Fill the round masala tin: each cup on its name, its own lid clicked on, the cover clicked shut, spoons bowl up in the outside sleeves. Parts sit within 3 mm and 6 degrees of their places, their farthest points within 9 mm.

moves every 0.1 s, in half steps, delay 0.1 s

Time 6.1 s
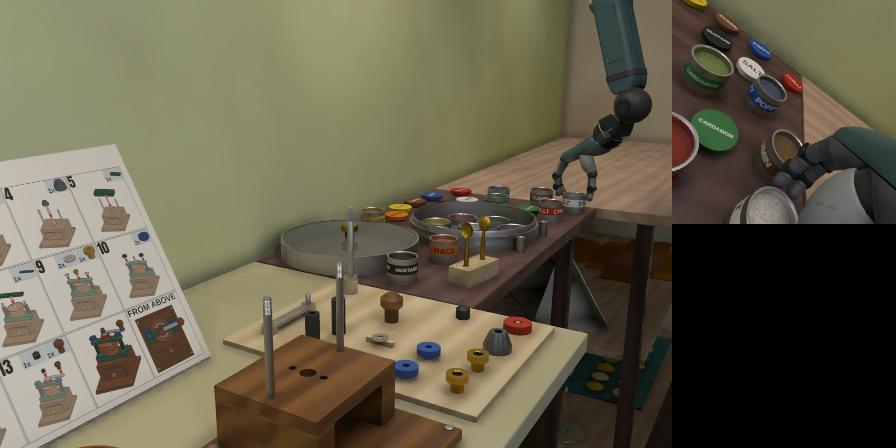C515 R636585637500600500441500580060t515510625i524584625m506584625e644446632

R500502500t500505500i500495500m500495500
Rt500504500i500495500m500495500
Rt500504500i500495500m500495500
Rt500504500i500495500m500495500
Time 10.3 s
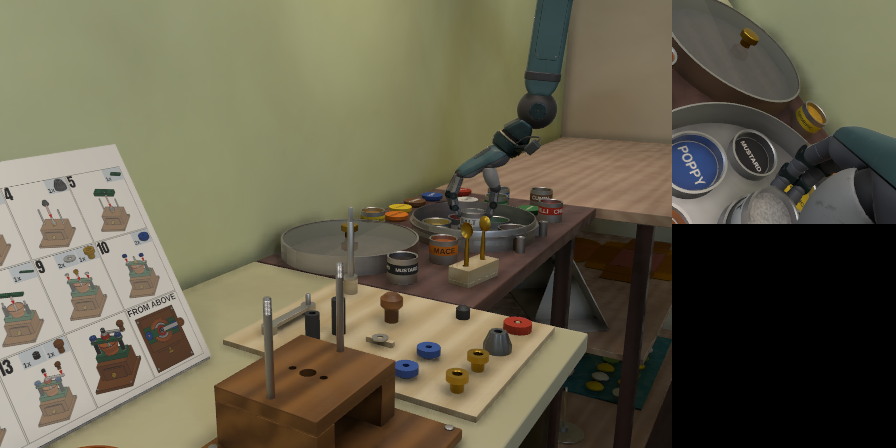C515 R568583590500600500402500521044t516517624i524576625m506576625e614444584

Rt500498500i500502500m500502500
R501498498t500496500i500504500m500504500
R496490489500498500500t500493500i500508500m500508500
R488478479500494500500i500507500m500508500
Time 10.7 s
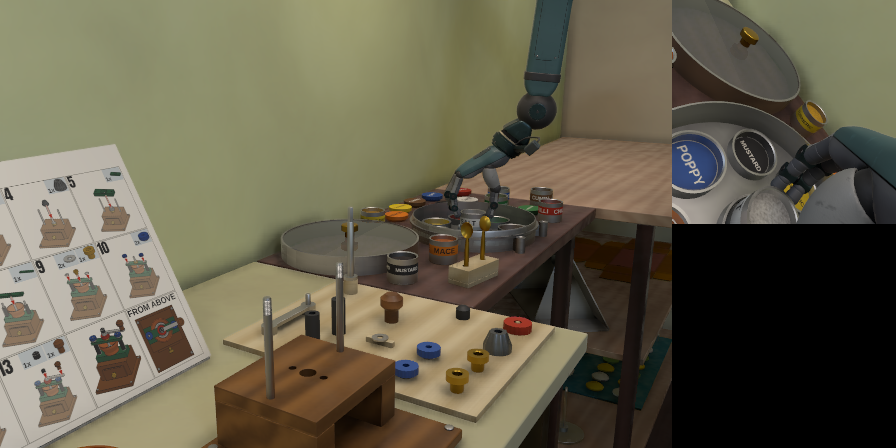C515 R568584590500600500402500522050t516514624i524578625m506578625e614445584

R475474452500488500500t500496500i500504500m500504500
R464476429500482500500t499500500
R453482410500480500500
R448488401500478500500
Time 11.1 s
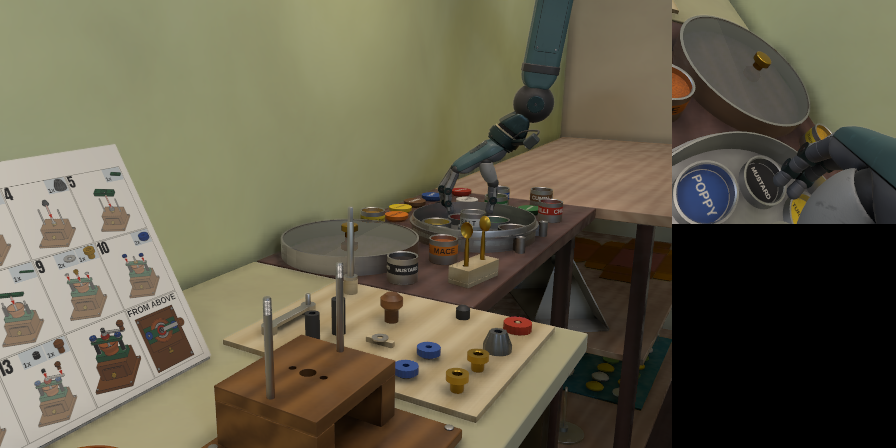C515 R564579582500600500401500514061t516508624i524584625m506585625e614441578

R446492396500478500500
R446494396500478500500
R449498399500480500500
R454502411500484500500
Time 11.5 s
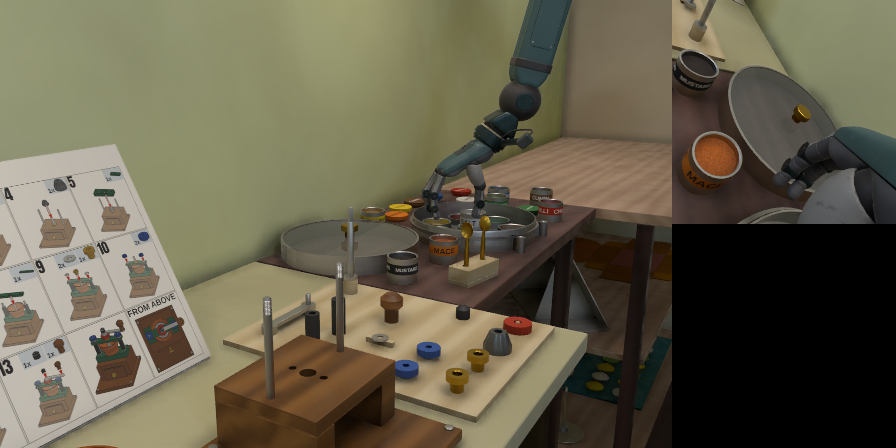C515 R555577564500600500400500500060t515509624i524584625m506585625e613442566

R466508432500488500500
R478512454499492502500
R489508477
hold
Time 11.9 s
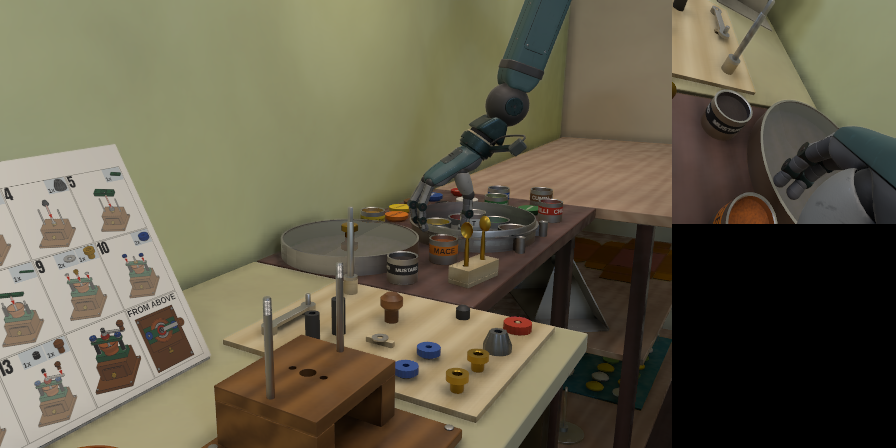C515 R546579547500600500401500488060t515509624i524584625m506585625e612446558

hold
hold
R504512500
R508524502
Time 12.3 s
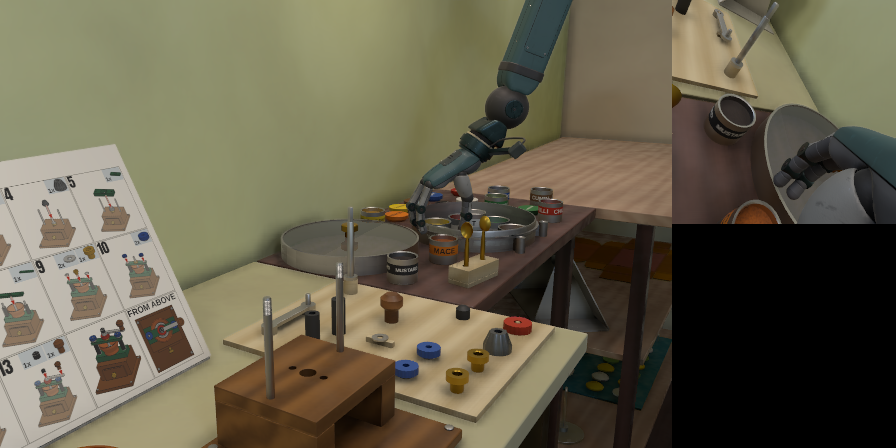C515 R546579546500600500401500488060t515509624i524584625m506585625e612447557

R506528501
R504522502
R500512500
hold
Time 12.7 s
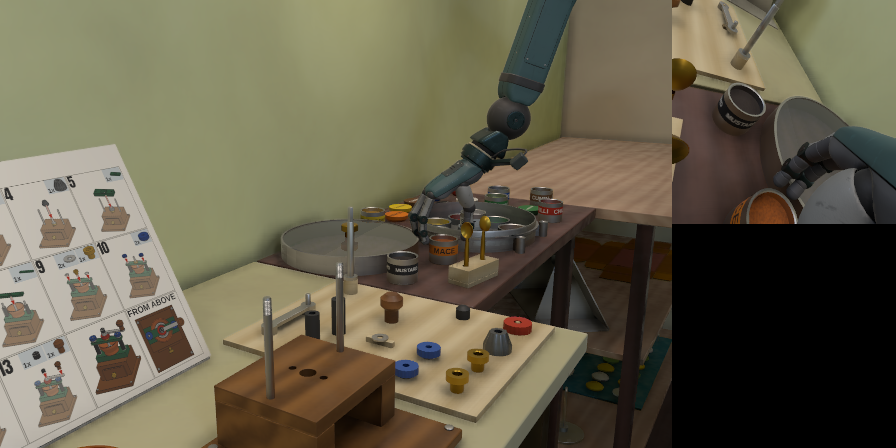C515 R547584546500600500401500488060t515509624i524584625m506585625e611451557

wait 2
R502502501t500505500i500495500m500495500
R502504501
Rt500505500i500495500m500495500
Rt500504500i500495500m500495500
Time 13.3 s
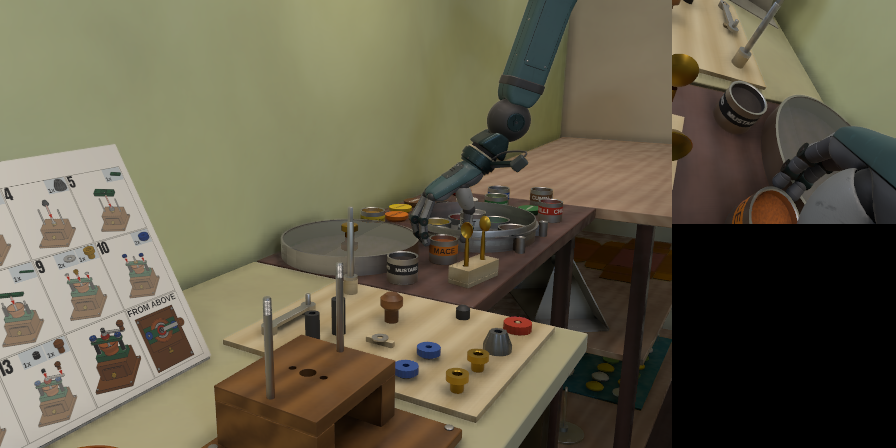C515 R547585546500600500401500488054t515512624i524581625m506581625e610452557

Rt500504500i500495500m500495500
Rt500504500i500495500m500495500
Rt500501500i500499500m500499500
R500496500t501509499i499496499m500497499
R501484503t501518497i499493499m500493498
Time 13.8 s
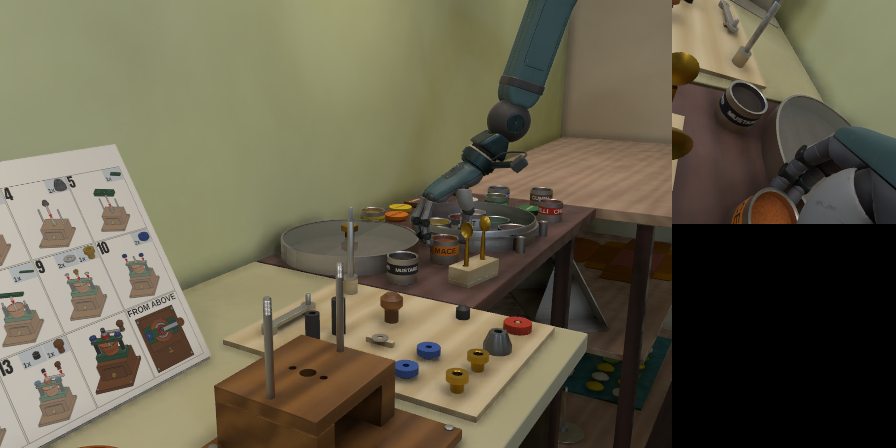C515 R547585546500600500401500488047t515514625i524576626m506577626e610452557

R506468505500502500500t502524495i499490498m500490497
R521450517500504500500i499490498m500490497
R537438529500506500500t501523495i498487498m500487497
R558444546501508498500
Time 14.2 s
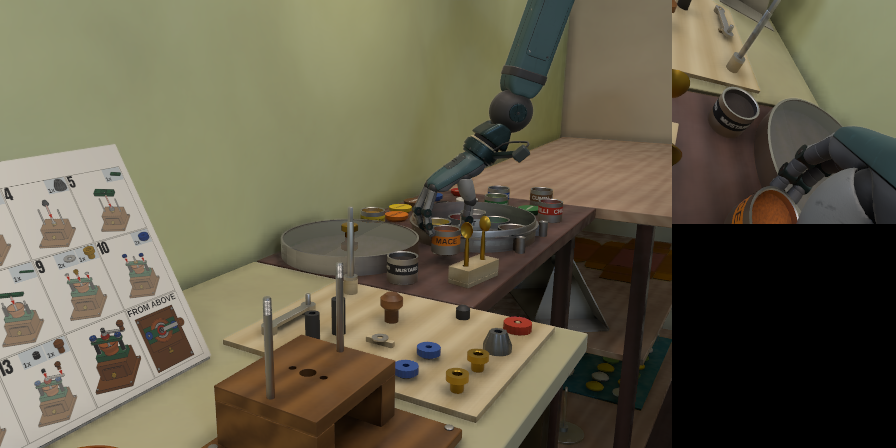C515 R549579547500600500401500489044t515517624i524576625m506577625e612446558

R576460559501512498500
R585478568500514500500m500488497
R587488572500516500500
R585498568501516498500
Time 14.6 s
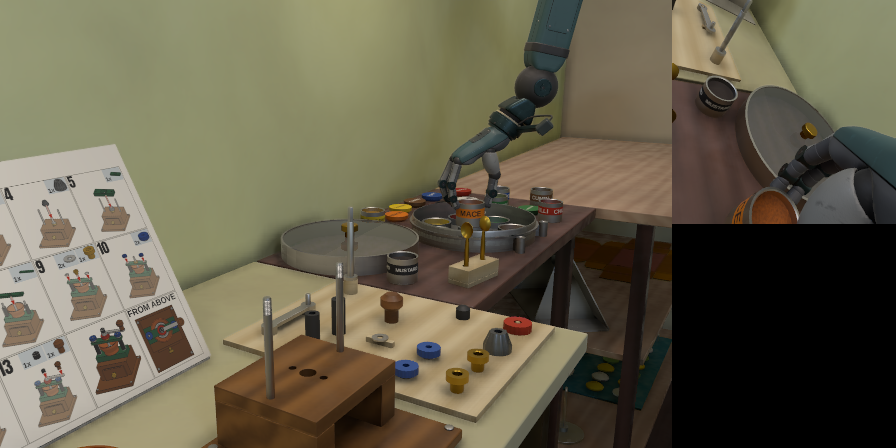C515 R562570559499600500400499497044t515517624i524576625m506576625e617434564

R575506561501514498500
R554518544501510498500
R532522527501506498500
R515516514
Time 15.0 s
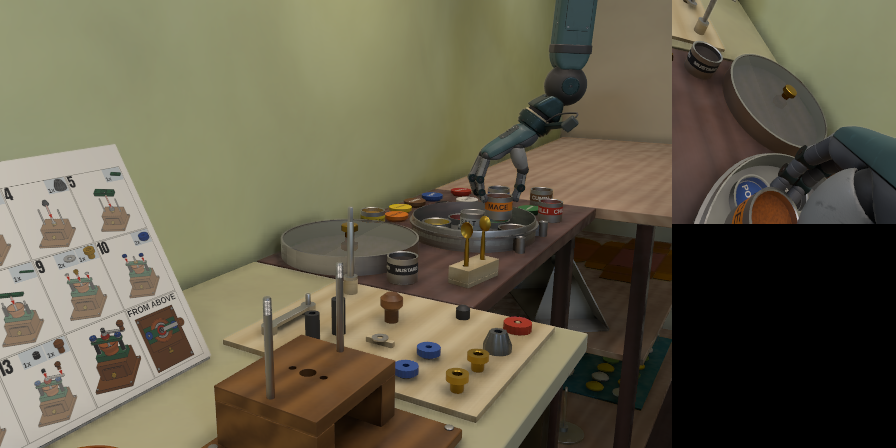C515 R577571571500600500400500507044t515517624i524575625m506576625e619431572

R505506507500502500500
R501500503
hold
hold
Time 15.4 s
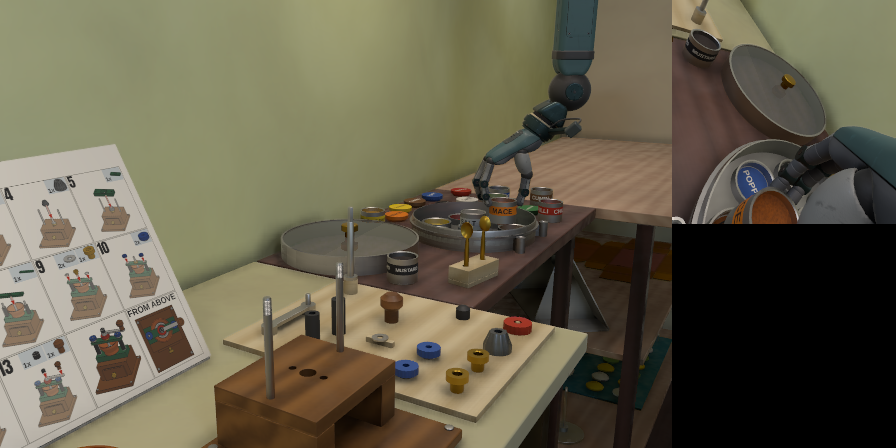C515 R579573572500600500400500508044t515517624i524575625m506576625e618433573

R497508501
R497518501
R500528500
R500532500
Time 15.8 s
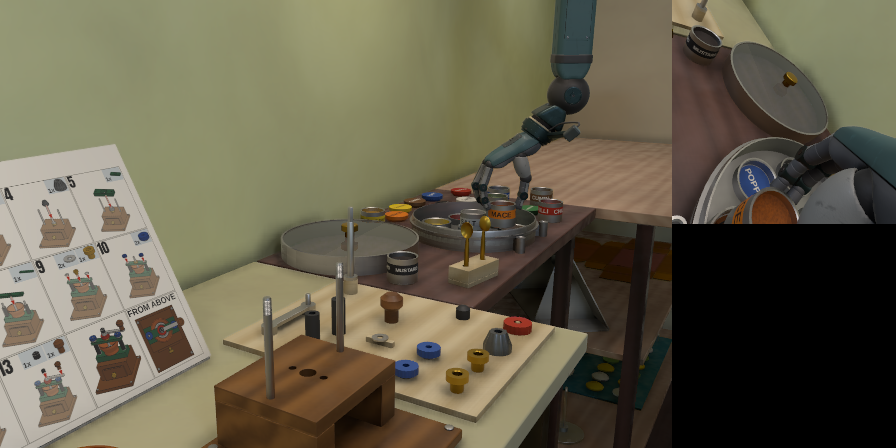C515 R579576572500600500400500508044t515517624i524575625m506576625e617435573

R500532500
R500526500
R500520500
R500514500
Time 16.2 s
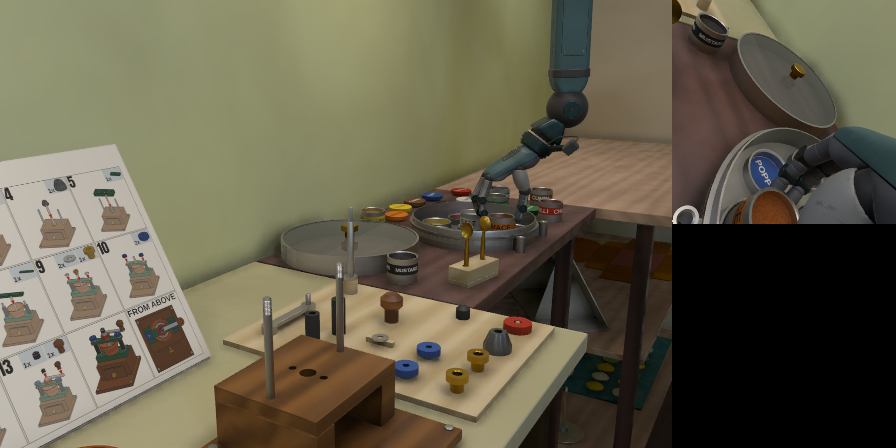C515 R579582572500600500400500508044t515517624i524575625m506576625e614441573

hold
R500502500
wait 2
R500500500t501517497i499491499m500491498
Rt500506499i500497499m500497499
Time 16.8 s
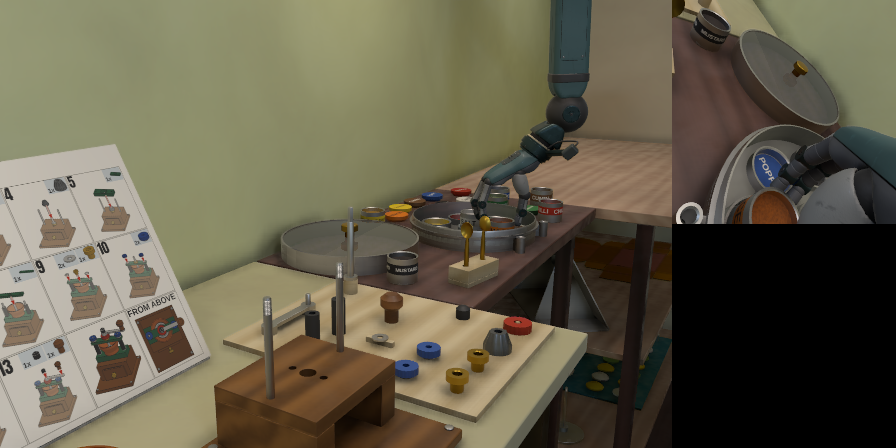C515 R579584572500600500400500508044t515517624i524576625m506576625e613443573

Rt500499500i500501500m500501500
R501498503t500497500i500503500m500503500
R502488510500502500500t500495500i500505500m500505500
R504474524500506500500t500493500i499509500m500508500
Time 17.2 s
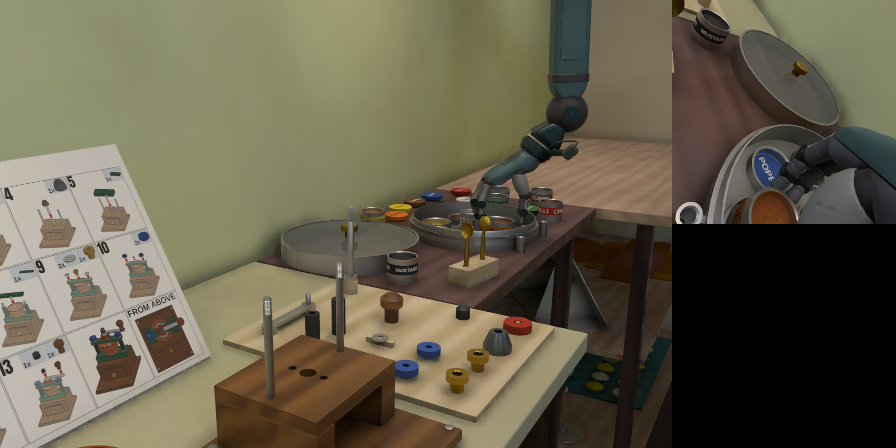C515 R579583573500600500400500508049t515514624i524578626m506579626e613443573

R511466554500514500500t500495500i499507500m500506500
R518466582500520500500i500503500m500503500
R522474604500526500500
R524480614500530500500t500501500
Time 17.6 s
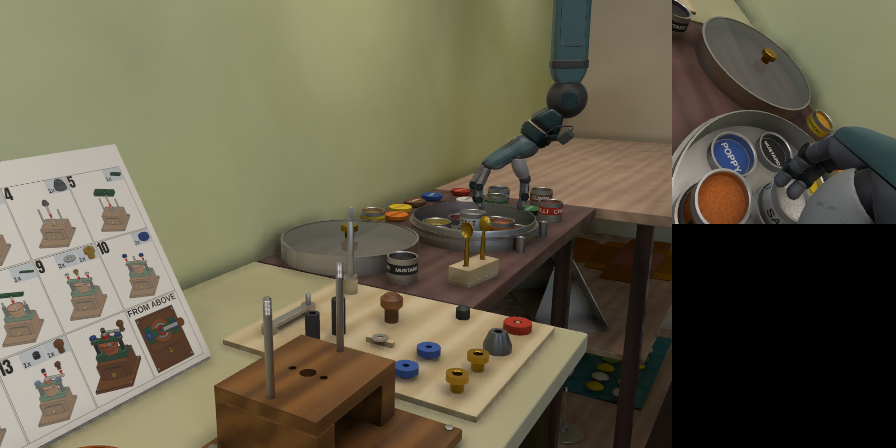C515 R581577585500600500402500519061t515509624i524585626m506585626e616437580

R526486620500530500500
R525490621501530498500
R525494621501528498500
R525498621500528500500
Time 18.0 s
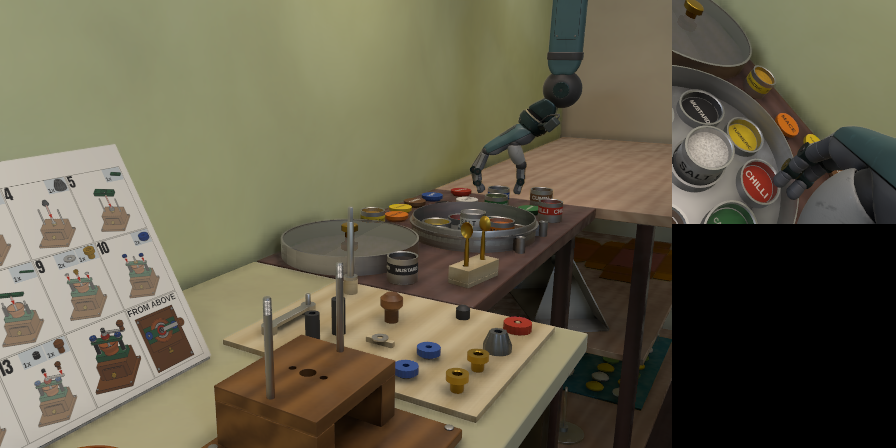C515 R585574608500600499408501540060t515510624i524584626m506585626e622434595

R526506615502526501500
R524514605502524501500
R517522575500516500500
R511526546500510500500
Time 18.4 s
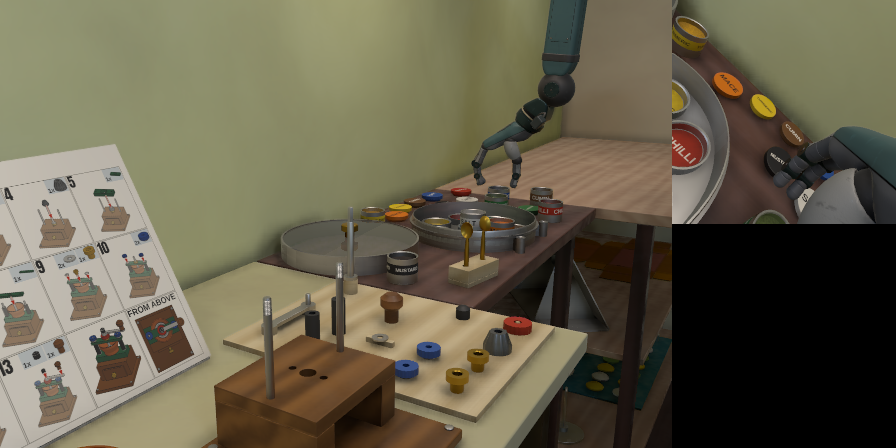C515 R589576631500600500417500556060t515510624i524584626m506585626e628436608

R506518521
R503508508
hold
R502500501
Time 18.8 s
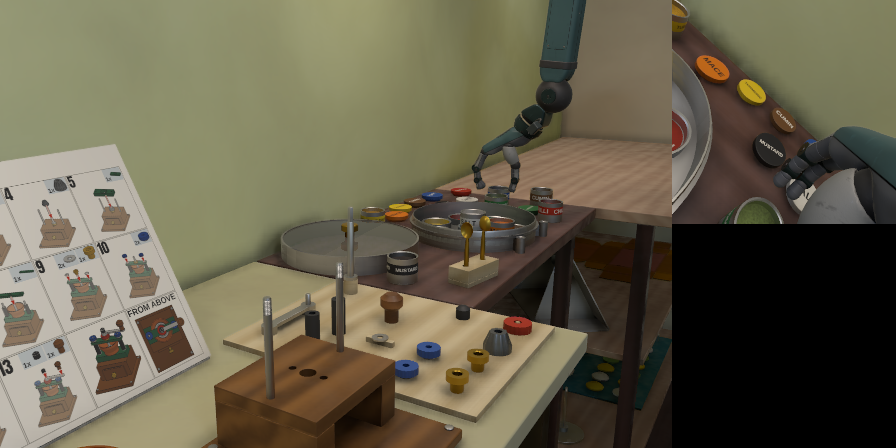C515 R590579634500600500418500558060t515510624i524584626m506585626e628440612

R502502501
R502512501
R502522501
R503526499
R503522499
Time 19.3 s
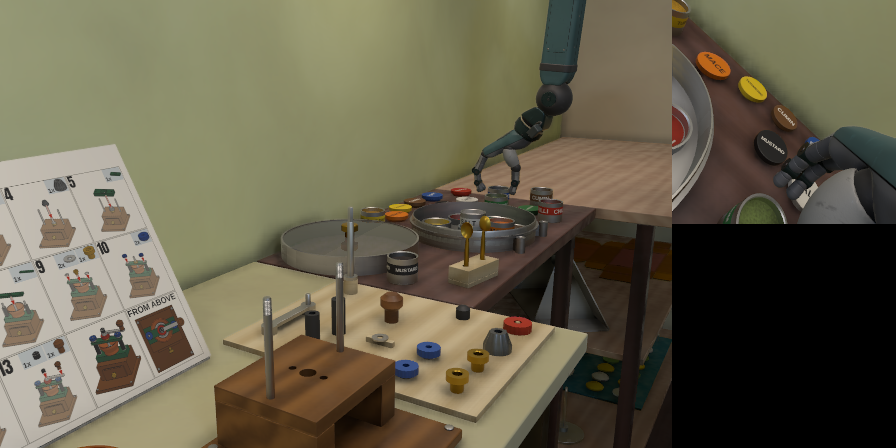C515 R590581634500600500418500558060t515510624i524584626m506585626e628442612

R500512500
R500504500
hold
hold
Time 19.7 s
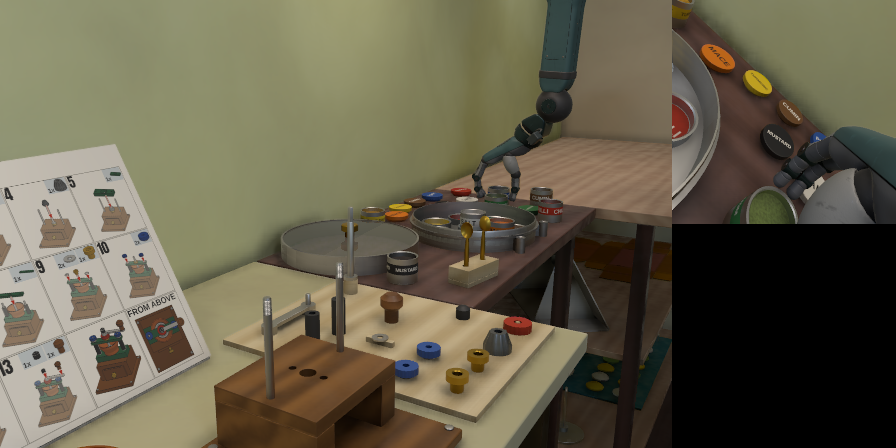C515 R590584634500600500418500558060t515510624i524584626m506585626e627445613

R500502500t500505500i500495500m500495500
hold
R500502500t500505500i500495500m500495500
Rt500504500i500495500m500495500
Rt500504500i500495500m500495500
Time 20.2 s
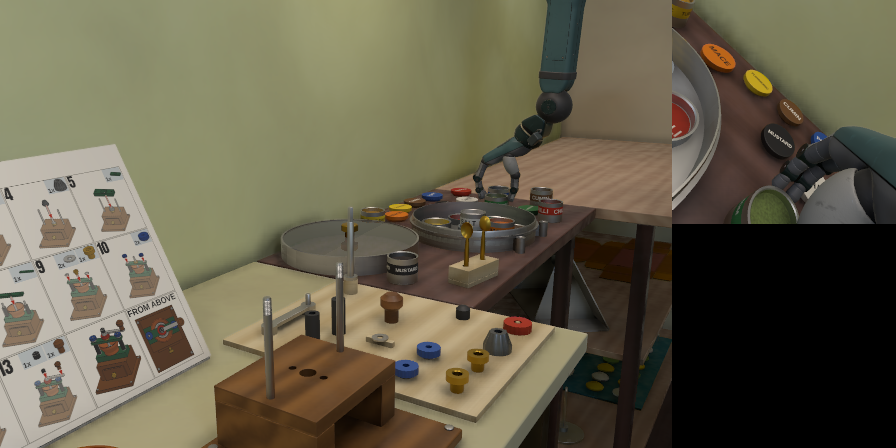C515 R590585634500600500418500558051t515514624i524580626m506580626e627445613

Rt500504500i500495500m500495500
Ri499498500m500498499
R500498500t501513498i499495499m500495498
R499484497t502521496i499491498m500491497
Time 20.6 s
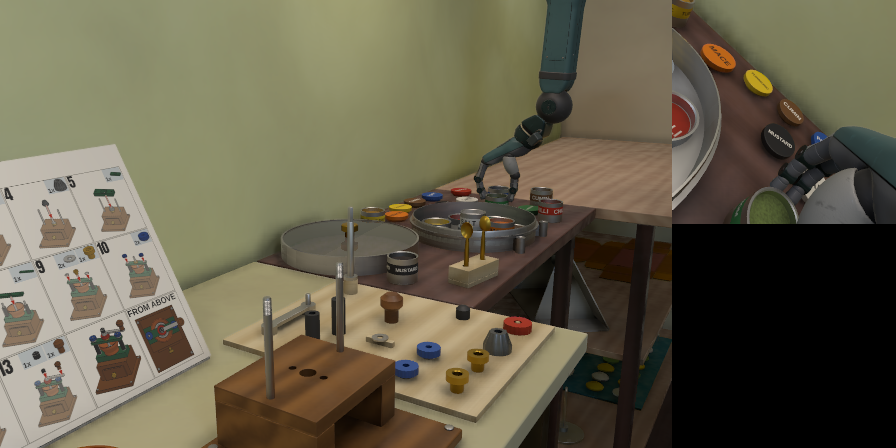C515 R590585634500600500418500558047t515515624i524576626m506577626e627445613

R497466492500498500500t502523495i499490498m500490497
R493444470500492500500t502523495i499488498m500488497
R487434445500486500500
R479440416500480500500
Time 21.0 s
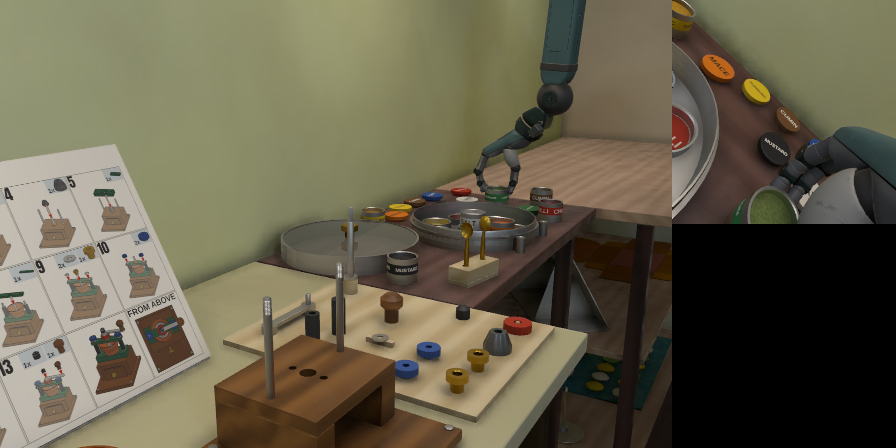C515 R590579632500600500417500556045t515517624i524576625m506577625e628439610

R475458401500476500500
R474480398498476499500
R476500408498478499500
R483516434500484500500
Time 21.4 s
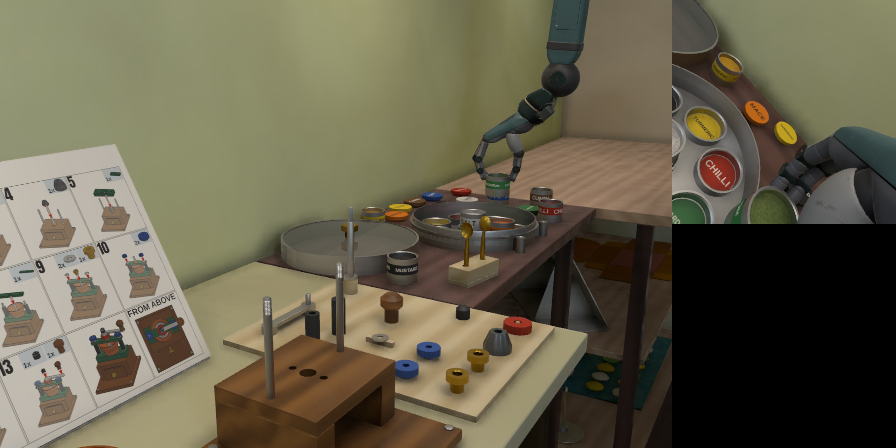C515 R586569614500600500410500543045t515517624i524576625m506577625e627430598

R490526462500492500500
R494520484
R498508495
R499500497500500500500
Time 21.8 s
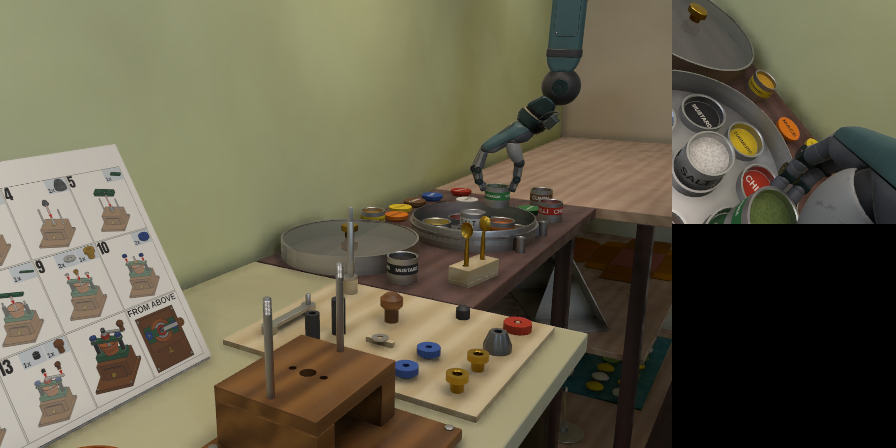C515 R584573605500600500407500536045t515517624i524576625m506577625e622433594

hold
hold
hold
R499508502
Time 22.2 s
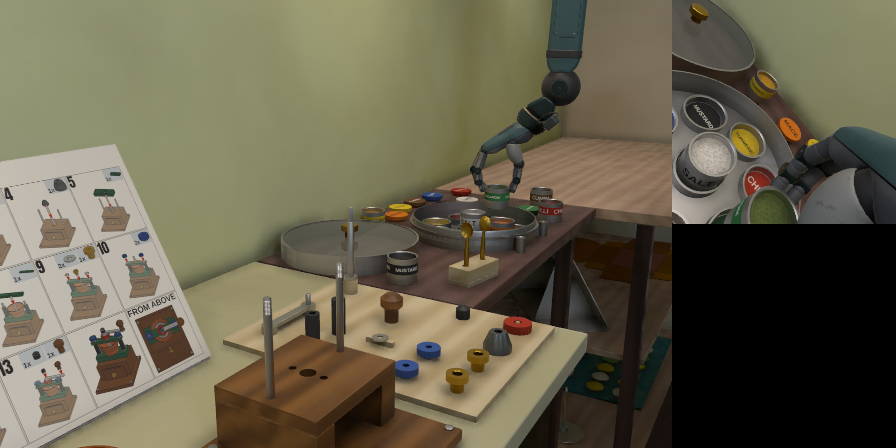C515 R583573604500600500407500536045t515517624i524576625m506577625e622433593

R499516502
R499528502
R500532500
R500532500
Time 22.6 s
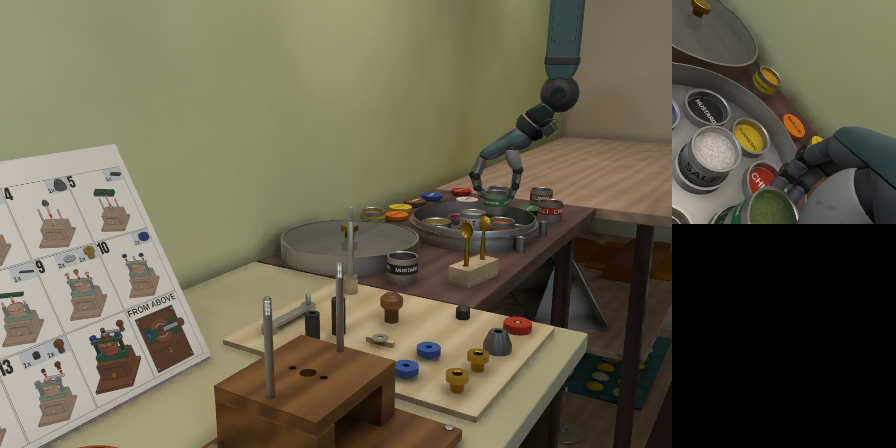C515 R583578604500600500407500536045t515517624i524576625m506577625e621436594

R500526500
R500520500
R500514500
R500508500
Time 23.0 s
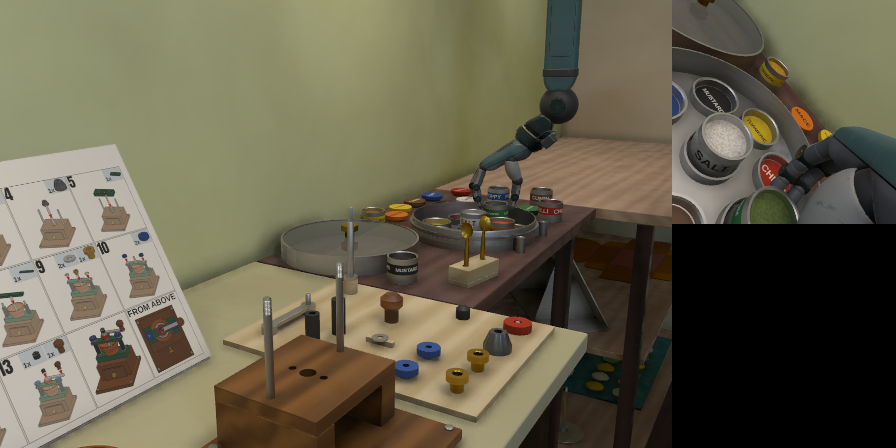C515 R583583604500600500407500536045t515517624i524576625m506577625e618442595

hold
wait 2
R500500500t500512498i499494499m500494499
R500502500t500501500i500499500m500499500
Rt500498500i500502500m500502500
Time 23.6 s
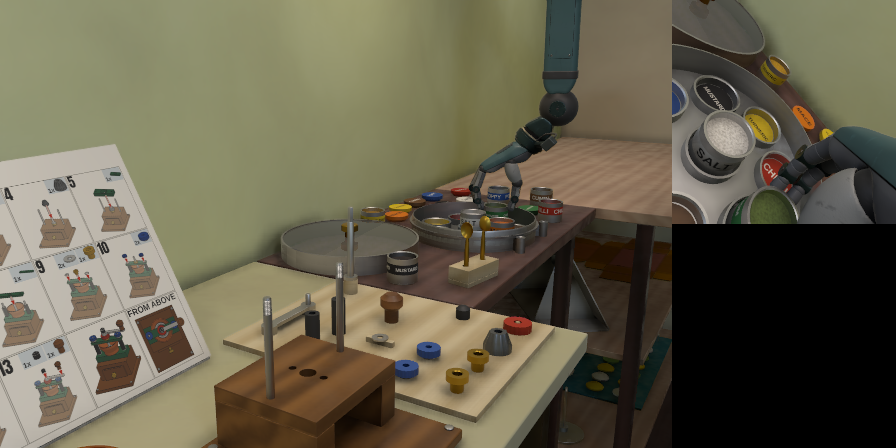C515 R583584604500600500407500536045t515517624i524576625m506577625e618443595

R502498501t500496500i500504500m500504500
R506488505500502500500t500493500i500508500m500508500
R514476516500504500500
R531470537500512500500t500496500m500504500
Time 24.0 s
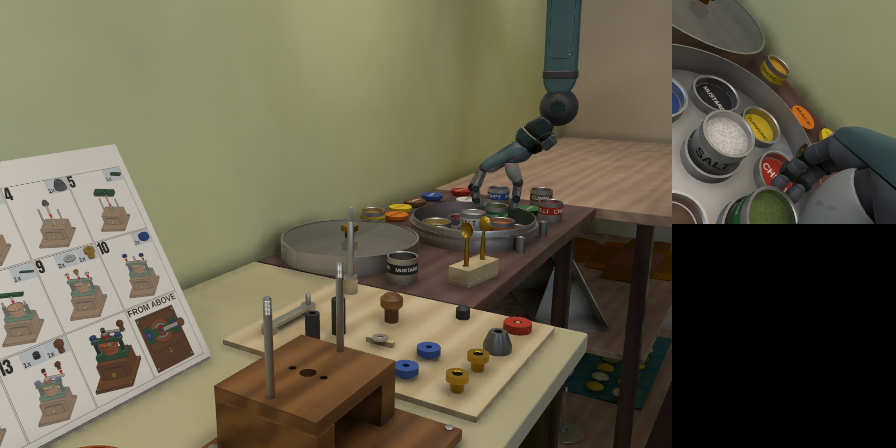C515 R584583605500600500407500536053t515512624i524580625m506581625e618442595

R550472558500518500500t500499500i499501500
R563480575500524500500
R572486584500528500500
R575492588500530500500
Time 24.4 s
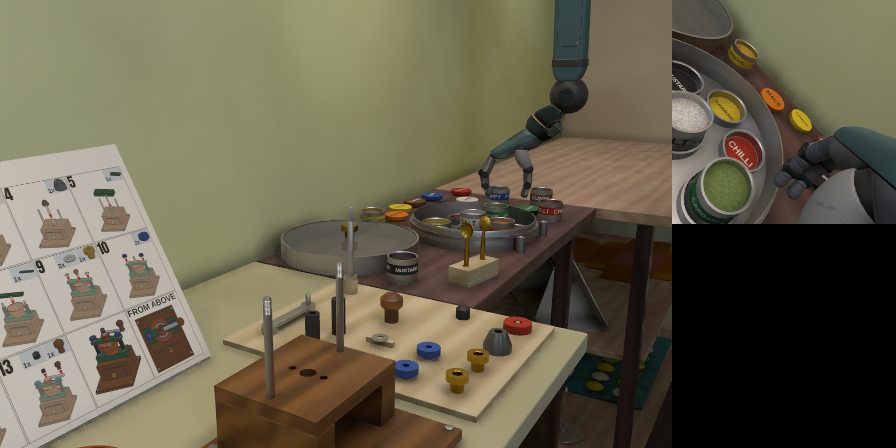C515 R592577615500600500412500547061t515509624i524584625m506585625e624437603

R574496590500530500500
R574500590501530498500
R574502590501530498500
R572504584501528498500
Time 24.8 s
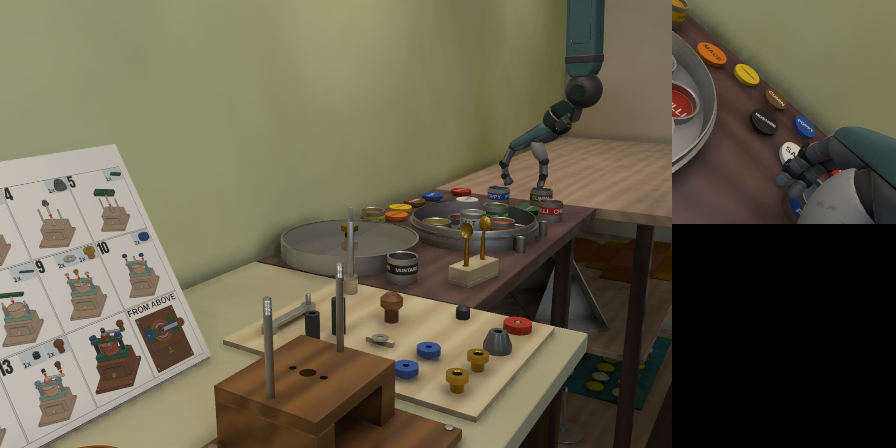C515 R606576633500600499424500564061t515509624i524584625m506585625e634436615

R568508575502524501500
R551512556502518501500
R533514536500512500500
R516508521
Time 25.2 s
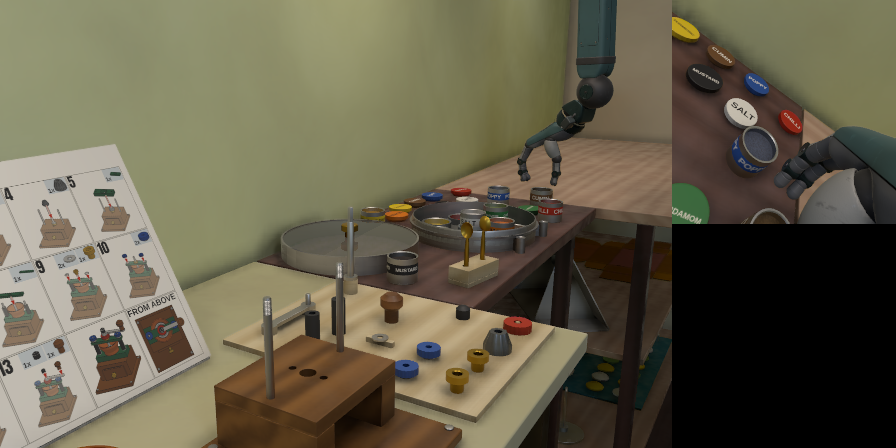C515 R619578648500600500436500577061t515509624i524584625m506585625e642437625

hold
R504500502
R503500499500500500500
hold
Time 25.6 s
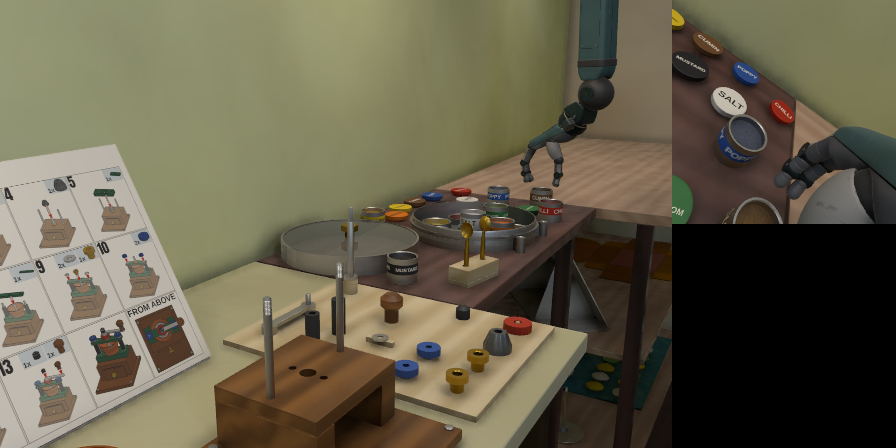C515 R621579650500600500438500578061t515509624i524584625m506585625e644438627

hold
R500512500
R500524500
R500528500
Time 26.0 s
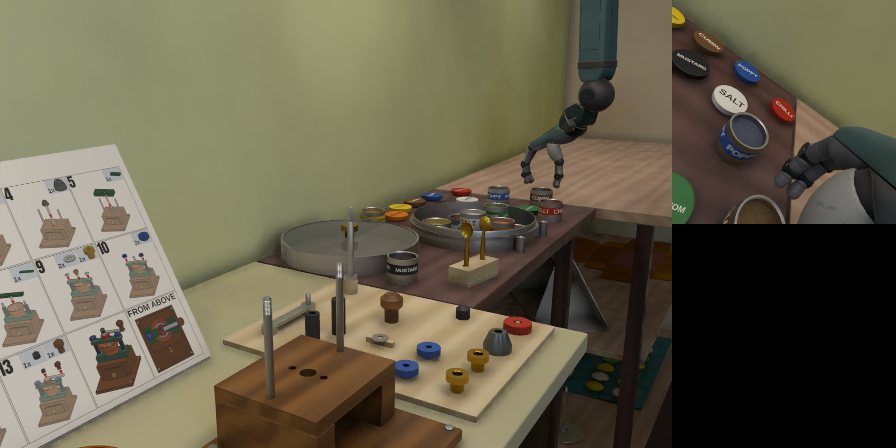C515 R621581650500600500438500578061t515509624i524584625m506585625e644439628

R500522500
R502512501
hold
hold
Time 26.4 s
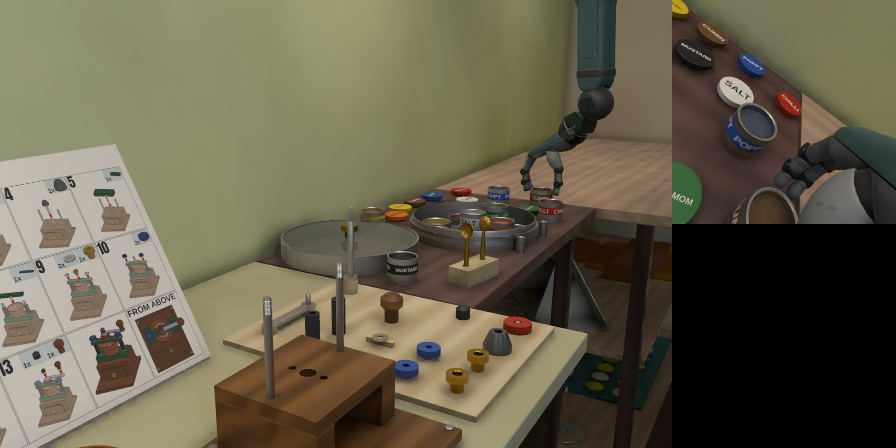C515 R621584650500600500438500578061t515509624i524584625m506585625e643444629

hold
R500502500t500506500i500495500m500495500
R500504500
Ri500495500m500495500
Rt500504500i500495500m500495500
Rt500504500i500495500m500495500
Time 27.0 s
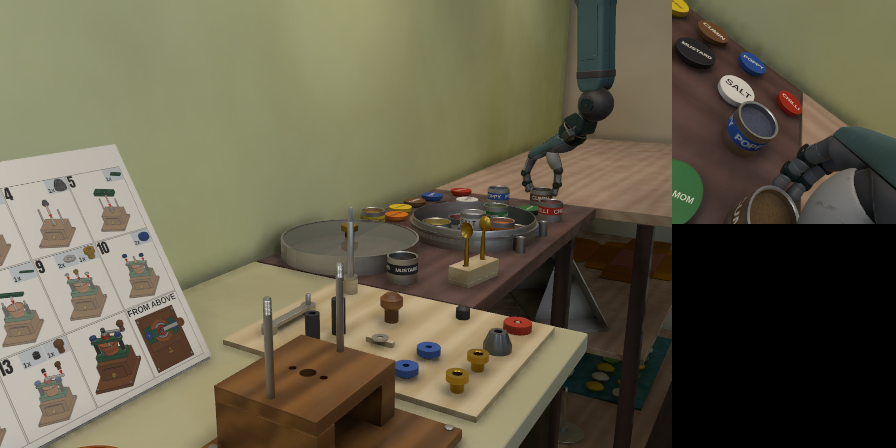C515 R621585650500600500438500578051t515514624i524580625m506580625e643444629

Rt500504500i500495500m500495500
Rt501500500i500499500m500499500
R501496498t501509499i500497499m500497499
R498482495500498500500t501518497i499493499m500493498
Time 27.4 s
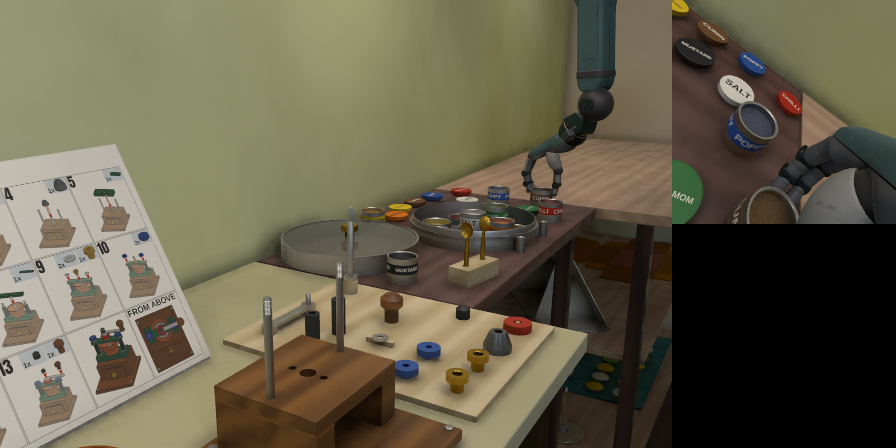C515 R621585650500600500438500578048t515514624i524577626m506577626e643444629

R495466488500496500500t501524495i499489498m500490497
R482452469500492500500t501522496
R469444445500484500500t502523496i499487498m500488497
R456450421500478500500
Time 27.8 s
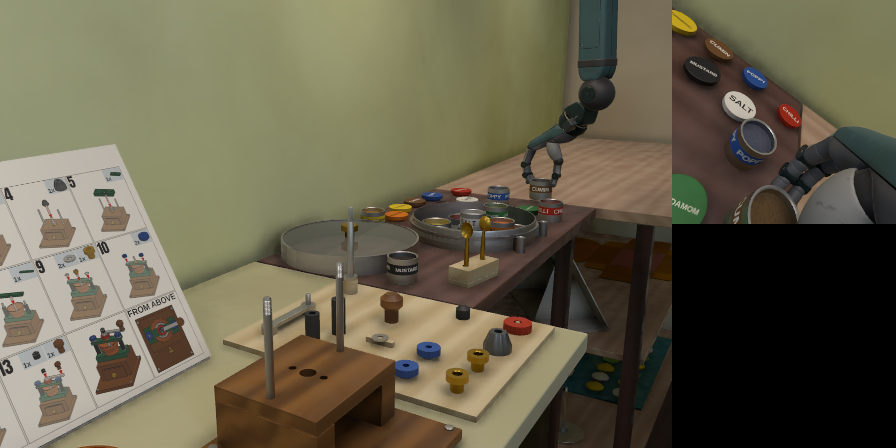C515 R619577646500600500435500576045t515517624i524577625m506576625e642438626

R448462406500472500500
R444474397500470500500t502523495
R441482393500468500500
R441486393500468500500
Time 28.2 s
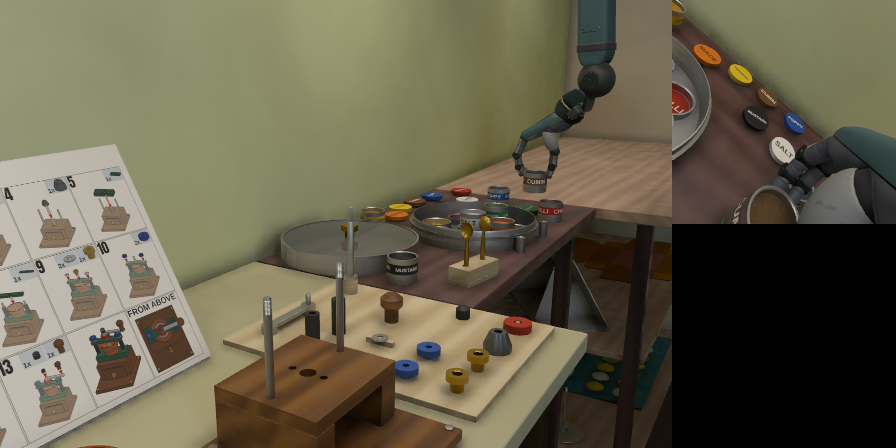C515 R609570627500600501421500561044t515517624i524576625m506576625e636430613

R440490391498466499500
R438494390498466499500
R440498391499466502500
R444506395499468502500
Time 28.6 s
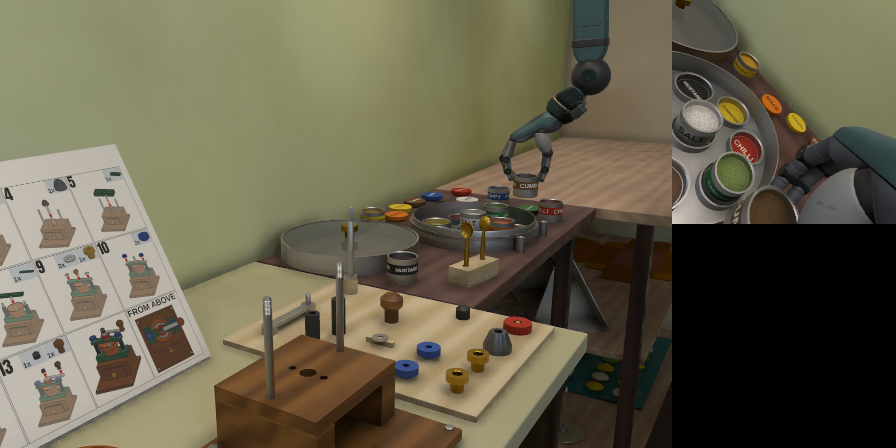C515 R598568606501600500409501541044t515517624i524576625m506576625e628427598

R449514404499472502500
R461524430498480499500
R476528457498488499500
R490518480
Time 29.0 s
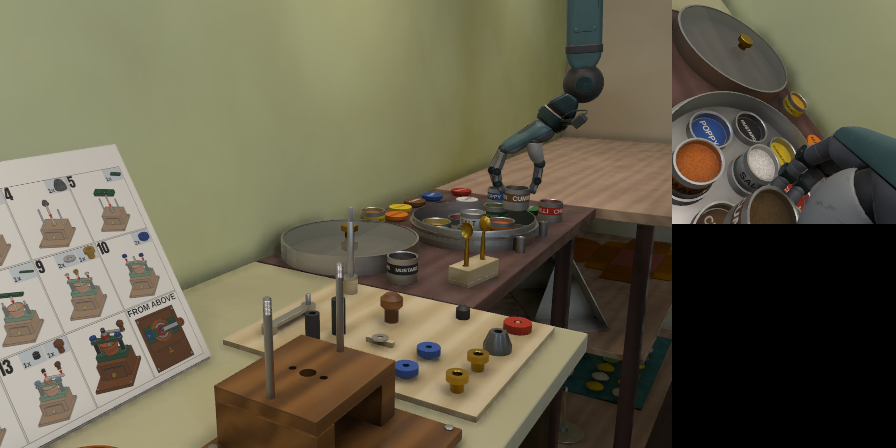C515 R589572589501600500403501524044t515517624i524576625m506576625e622430586

R497506492
R499500497499500502500
hold
hold
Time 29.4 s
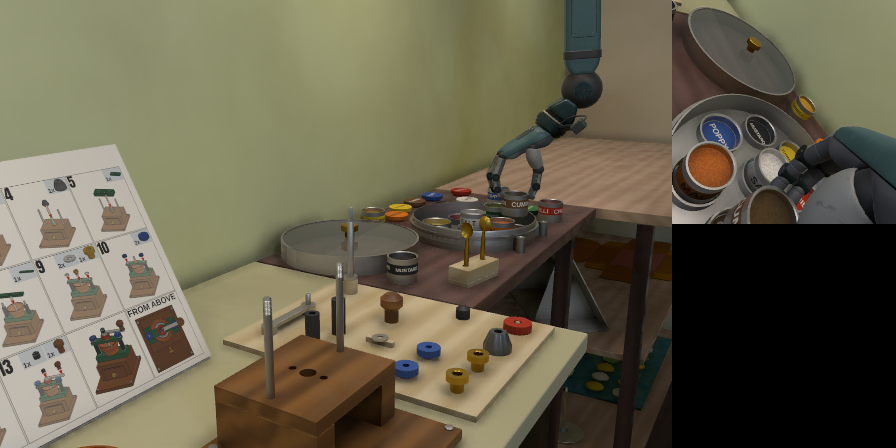C515 R589573587500600500403500523044t515517624i524576625m506576625e620433584

R500508500
R500516500
R500526500
R500532500
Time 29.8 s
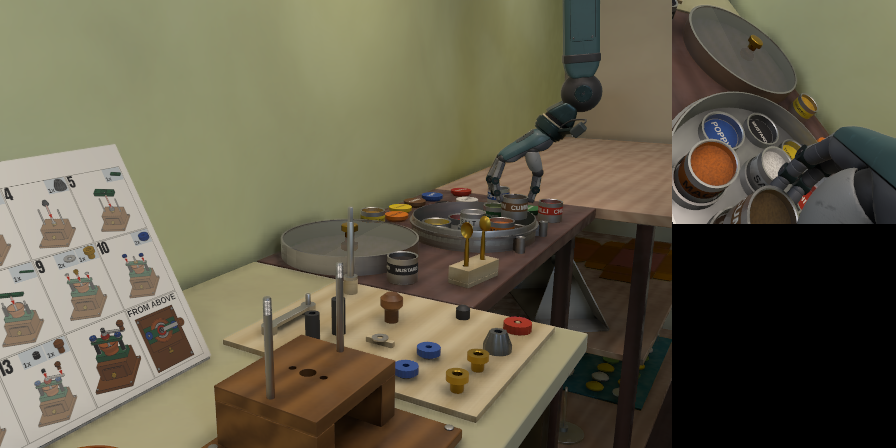C515 R589576587500600500403500523044t515517624i524576625m506576625e619434584

R499532502
R502528501
R502520501
R500514500
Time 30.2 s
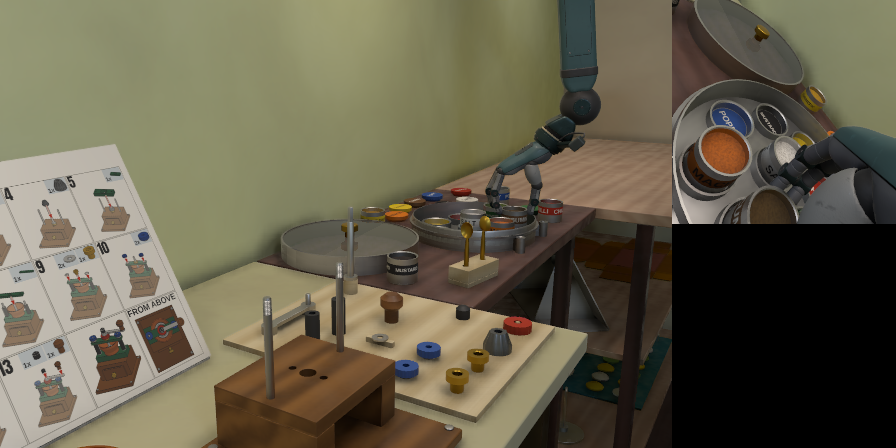C515 R589582587500600500403500523044t515517624i524576625m506576625e616441585

hold
hold
hold
R500500500t501512498i499494499m500494499
R500502500t500501500i500499500m500499500
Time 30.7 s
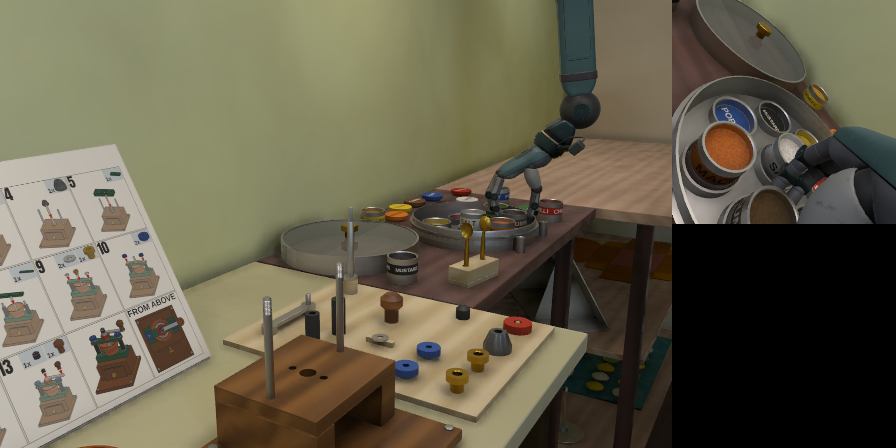C515 R589583587500600500403500523044t515517624i524576625m506576625e615443585

Rt500498500i500502500m500502500
R502498501t500496500i500504500m500504500
R505486504500502500500t500495500i500506500m500506500
R509474509t500496500
